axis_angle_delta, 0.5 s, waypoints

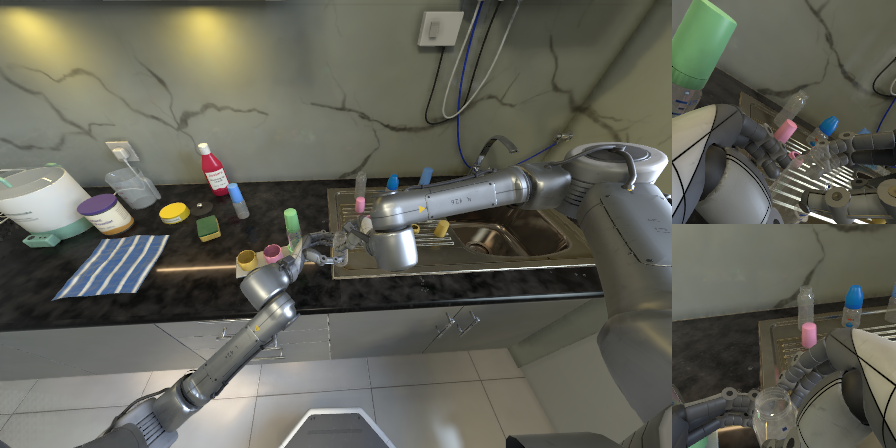R 553 -31 985, 23 57 -79, 93 -38 0, 36, tips 14 24 134, 26 76 136, 6 76 135, -11 47 60. L 550 -15 956, 19 -93 -31, -98 -20 0, 55, tips 13 -16 134, 25 -86 136, 7 -86 135, -12 -87 132. Camera 137 -2 1463, 71 -2 -70, -3 -100 0

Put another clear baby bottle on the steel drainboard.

right position: -0.3 0.9 -0.1; rotation: 0.90 -0.43 -0.04 1.5; gripper: 2.1; thumb: -0.1 1.2 -0.2; index: 0.0 -0.6 -0.1; middle: 0.0 -0.5 -0.2; ring: 0.0 -0.1 0.0
left position: 0.0 0.0 0.0; gripper: 4.0; thumb: 0.2 -0.7 0.0; index: 0.0 1.0 0.0; middle: 0.0 0.6 0.0; ring: 0.0 1.1 0.0
